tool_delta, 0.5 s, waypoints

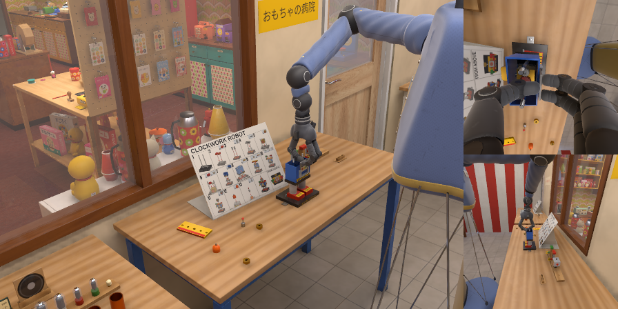R 256 831 1667, 4 100 -4, 71 -6 -70, 0, tips 0 -12 158, 15 10 160, -15 10 160. Base. Camera 1000, -2 42 91, 100 5 0

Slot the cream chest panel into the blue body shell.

R500500501500500500511t500494500i500505500m500505500 B500500500
